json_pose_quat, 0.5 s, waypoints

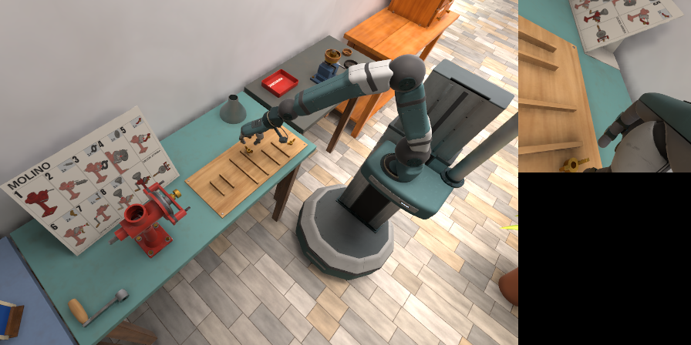R 398 -480 64, -7 -13 -99, 70 -71 4, 18, tips 15 24 125, 15 69 125, 7 44 74. Base. Camera 943 3 944, -44 -34 -83, -70 71 9
{"arm": {"position": [0.398, -0.480, 0.064], "rotation": [0.045, 0.924, 0.376, -0.058], "gripper": 0.018, "thumb": [0.015, 0.024, 0.125], "index": [0.015, 0.069, 0.125], "middle": [0.007, 0.044, 0.074]}, "base": [0.000, 0.000, 0.000]}

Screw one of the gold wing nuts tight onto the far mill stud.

{"arm": {"position": [0.397, -0.481, 0.018], "rotation": [0.042, 0.924, 0.376, -0.058], "gripper": 0.017, "thumb": [0.015, 0.027, 0.125], "index": [0.015, 0.068, 0.125], "middle": [0.007, 0.044, 0.073]}}
